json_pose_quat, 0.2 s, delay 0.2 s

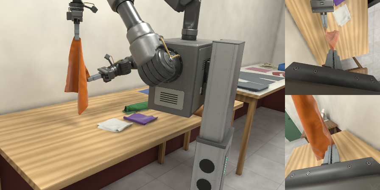R 565 -11 1020, 50 82 -27, 85 -52 1, 2. L 571 80 1238, 0 0 -100, -68 73 0, 2. Base. Camera -280 1061 1346, 42 -86 -28, -89 -46 7
{"right": {"position": [0.565, -0.011, 1.020], "rotation": [0.294, -0.694, -0.392, -0.528], "gripper": 0.002}, "left": {"position": [0.571, 0.080, 1.238], "rotation": [0.001, 0.367, -0.930, -0.001], "gripper": 0.002}, "base": [0.000, 0.000, 0.000]}

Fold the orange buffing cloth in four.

{"right": {"position": [0.542, -0.021, 1.049], "rotation": [0.273, -0.720, -0.453, -0.450], "gripper": 0.000}, "left": {"position": [0.575, 0.107, 1.228], "rotation": [0.005, 0.448, -0.894, 0.003], "gripper": 0.005}}
